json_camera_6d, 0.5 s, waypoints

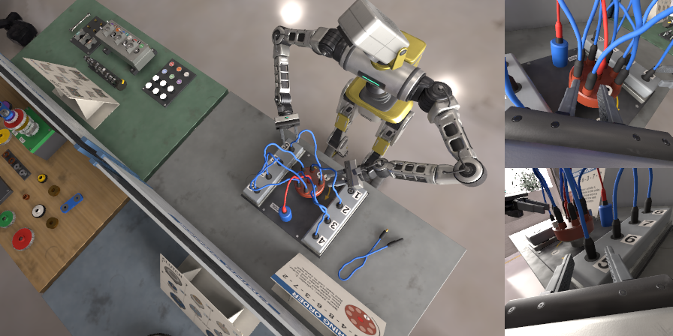R 174 -122 1584, 14 96 -24, -98 17 10, 50. L 321 50 1432, -84 24 49, -4 -93 38, 30. Base. Camera 1539, -16 -35 -92
{"right": {"position": [0.174, -0.122, 1.584], "rotation": [-0.137, -0.219, -0.966, -0.980, 0.171, 0.100], "gripper": 0.050}, "left": {"position": [0.321, 0.050, 1.432], "rotation": [-0.548, -0.292, -0.784, -0.043, -0.926, 0.375], "gripper": 0.030}, "base": [0.000, 0.000, 0.000]}

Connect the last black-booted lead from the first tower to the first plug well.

{"right": {"position": [0.231, -0.132, 1.552], "rotation": [0.129, 0.021, -0.991, -0.880, 0.463, -0.105], "gripper": 0.051}, "left": {"position": [0.401, 0.129, 1.330], "rotation": [-0.405, -0.616, -0.675, 0.411, -0.783, 0.468], "gripper": 0.029}, "base": [0.000, 0.000, 0.000]}
